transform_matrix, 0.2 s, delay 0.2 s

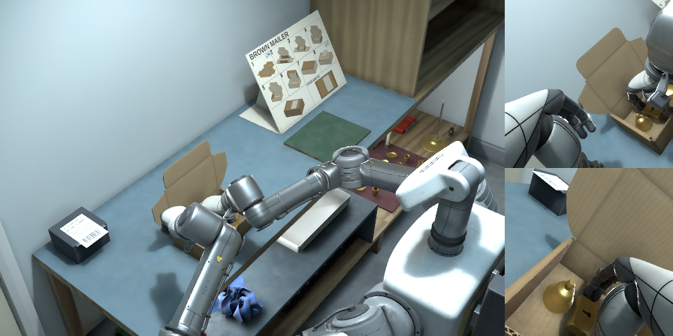R 693 14 20, 2 0 -100, 100 2 2, 61, tips 12 12 134, 26 89 136, 7 90 136, -11 43 71. L 629 186 172, 16 -5 -99, -94 30 -17, 40, tips 14 -22 134, 26 -79 135, 7 -79 135, -11 -43 71. Base. Camera -194 887 1289, 49 -59 -64, -78 -63 -2
right matrix: -0.025 1.000 0.019 0.693 1.000 0.025 -0.003 0.014 -0.004 0.019 -1.000 0.020; gripper: 0.061; thumb: 0.012 0.012 0.134; index: 0.026 0.089 0.136; middle: 0.007 0.090 0.136; ring: -0.011 0.043 0.071
left matrix: -0.306 -0.938 0.163 0.629 -0.952 0.301 -0.053 0.186 0.000 -0.171 -0.985 0.172; gripper: 0.040; thumb: 0.014 -0.022 0.134; index: 0.026 -0.079 0.135; middle: 0.007 -0.079 0.135; ring: -0.011 -0.043 0.071
base: 0.000 0.000 0.000

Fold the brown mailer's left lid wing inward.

right matrix: -0.025 1.000 0.019 0.692 1.000 0.025 -0.003 0.014 -0.003 0.019 -1.000 0.066; gripper: 0.062; thumb: 0.012 0.011 0.134; index: 0.026 0.090 0.136; ring: -0.011 0.044 0.071
left matrix: -0.310 -0.945 0.102 0.643 -0.941 0.290 -0.174 0.188 0.135 -0.150 -0.979 0.171; thumb: 0.014 -0.023 0.134; ring: -0.011 -0.044 0.070
